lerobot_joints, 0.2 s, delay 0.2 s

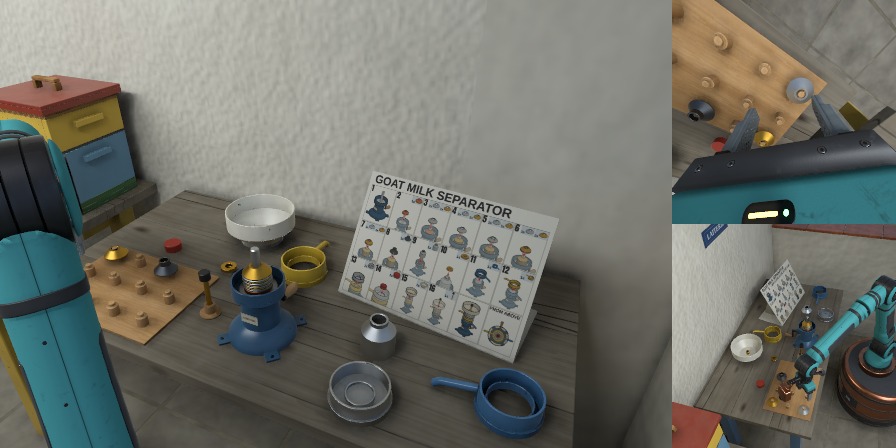R joints -56 15 94 0 71 11, 477 607 125, 0 -1 -100, -71 71 -1, 74. Camera -103 -331 724, 79 35 -50, 41 -91 0
{"j1.pos": -55.7, "j2.pos": 15.4, "j3.pos": 94.2, "j4.pos": -0.4, "j5.pos": 70.5, "j6.pos": 10.8, "grip.pos": 67}

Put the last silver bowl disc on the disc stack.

{"j1.pos": -57.5, "j2.pos": 19.3, "j3.pos": 94.8, "j4.pos": -0.1, "j5.pos": 65.6, "j6.pos": 12.6, "grip.pos": 67}
